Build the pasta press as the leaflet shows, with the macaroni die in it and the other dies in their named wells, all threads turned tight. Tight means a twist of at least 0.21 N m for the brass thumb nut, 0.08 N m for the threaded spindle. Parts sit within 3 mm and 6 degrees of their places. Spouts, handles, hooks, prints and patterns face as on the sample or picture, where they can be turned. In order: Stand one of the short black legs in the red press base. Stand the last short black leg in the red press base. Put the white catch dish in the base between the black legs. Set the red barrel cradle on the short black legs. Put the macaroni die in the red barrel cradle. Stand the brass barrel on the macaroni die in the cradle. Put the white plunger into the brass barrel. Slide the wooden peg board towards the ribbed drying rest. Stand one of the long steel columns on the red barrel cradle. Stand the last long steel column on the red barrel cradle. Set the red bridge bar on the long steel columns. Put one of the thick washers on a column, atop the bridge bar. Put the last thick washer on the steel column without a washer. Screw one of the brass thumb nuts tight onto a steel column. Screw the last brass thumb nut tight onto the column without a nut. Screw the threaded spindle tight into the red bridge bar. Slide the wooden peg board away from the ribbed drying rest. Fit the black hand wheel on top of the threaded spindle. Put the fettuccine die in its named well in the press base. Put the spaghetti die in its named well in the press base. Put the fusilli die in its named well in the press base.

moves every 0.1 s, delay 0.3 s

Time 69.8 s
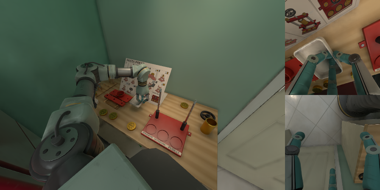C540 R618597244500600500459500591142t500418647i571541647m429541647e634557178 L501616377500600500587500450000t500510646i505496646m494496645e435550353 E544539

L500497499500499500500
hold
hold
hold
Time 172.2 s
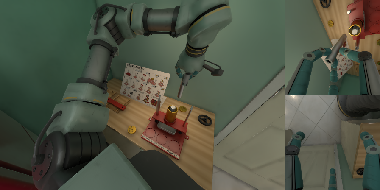C540 R618597244500600500459500591142t500418647i571541647m429541647e633557178 L551548340521587545466549420025t500529646i516497646m484496646e475502342 E544539

L503508492
hold
hold
hold
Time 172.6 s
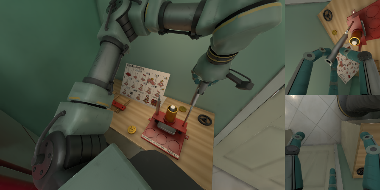C540 R618598244500600500459500591142t500418647i571541647m429541647e633557179 L560548326527585545456553428025t500529646i516497646m484496646e485500339 E544539

hold
hold
hold
L497499501
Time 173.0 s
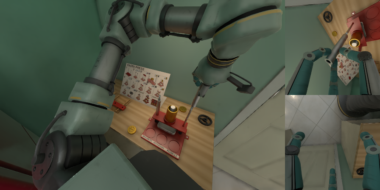C540 R618598244500600500459500591142t500418647i571541647m429541647e633557178 L561549325528585545456553428025t500529646i516497646m484496646e486500339 E544539

L496499502
L496499502
hold
hold
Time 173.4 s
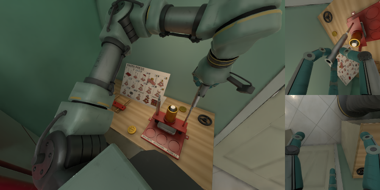C540 R618598244500600500459500591142t500418647i571541647m429541647e633557178 L561549325528585545456553428025t500529646i516497646m484496646e486500339 E544539

hold
hold
L499499500
L500501501500500499500
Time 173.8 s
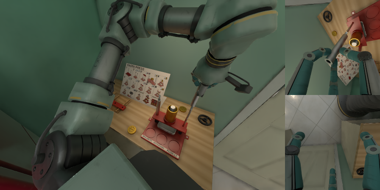C540 R618598244500600500459500591142t500418647i571541647m429541647e633557178 L560549326528585545456553428025t500529646i516497646m484496646e485501339 E544539

L500503501
L499504501
L499505500
L498505500
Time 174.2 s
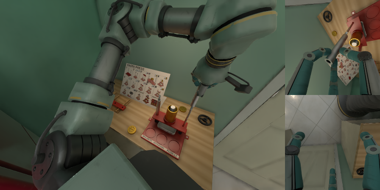C540 R618598244500600500459500591142t500418647i571541647m429541647e633557178 L560550326528585545456553428025t500529646i516497646m484496646e486501339 E544539

L498505499
L498505499
L499505499
L499505500
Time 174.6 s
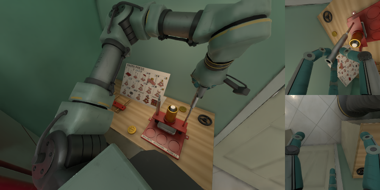C540 R618598244500600500459500591142t500418647i571541647m429541647e633557178 L560552327529585545456553428025t500529646i516497646m484496646e486502340 E544539

L499505500
L498505500
L498505499
L498505499
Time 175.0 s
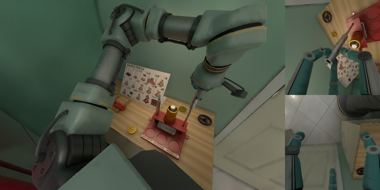C540 R618598244500600500459500591142t500418647i571541647m429541647e633557178 L561554326529585545456553428025t500529646i516497646m484496646e486503341 E544539

L498505499
L498505499
hold
hold
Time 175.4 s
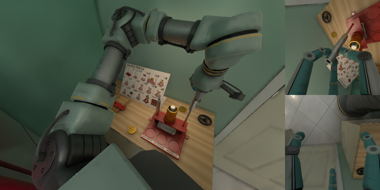C540 R618598244500600500459500591142t500418647i571541647m429541647e633557178 L561556326529585545456553428025t500529646i516497646m484496646e487504341 E544539

hold
hold
L498512500
L499526500
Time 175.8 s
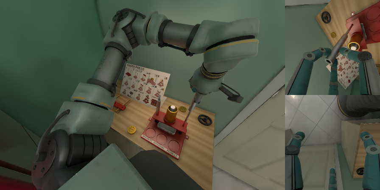C540 R618598244500600500459500591142t500418647i571541647m429541647e633557178 L560558326529585545456553428025t500529646i516497646m484496646e487505342 E544539

L499541500
L499548500
L498552499
L498554499e514537512
L498553499
